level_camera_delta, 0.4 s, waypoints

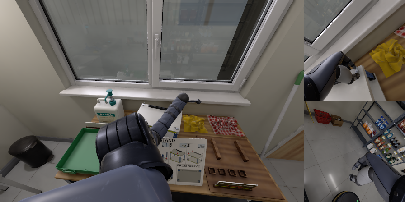R 543 489 -19, 0 100 -1, 43 -1 -90, 7, tips 15 31 125, 16 62 125, 6 44 75, -9 41 66, -21 39 59. L 216 616 642, 0 100 0, -15 0 -99, 4, tips 16 -33 124, 16 -60 125, 6 -44 74, -10 -40 66, -22 -39 60. Base. Head 72 39. Camera 829, 0 63 78, 100 0 0

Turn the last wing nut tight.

R499500500500500500501t500500500i500500500m500500500r500500499l500500500 L499501501500565500499t499500499i500501500m500500501r500500500l500500500 B500500500 E499500
